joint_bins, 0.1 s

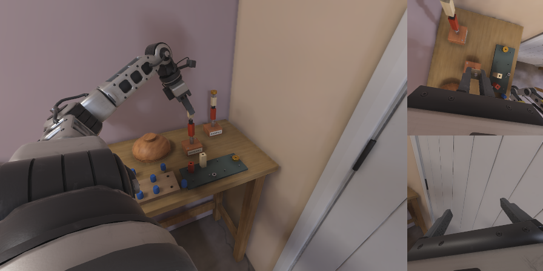R joints 8 47 63 134 -88 89 -26, 338 -377 381, 92 35 -18, 39 -81 43, 110. L joints -13 76 39 84 -96 91 -25, 389 588 187, 41 -8 -91, -20 -98 0, 18. Torso joints 432. Base. Head 55 33. Camera 91 73 465, 48 68 -55, 82 -57 0

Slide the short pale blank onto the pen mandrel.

128 128 128 128 128 128 128 255 128 127 127 128 127 127 128 29 128 128 128 128 128 128
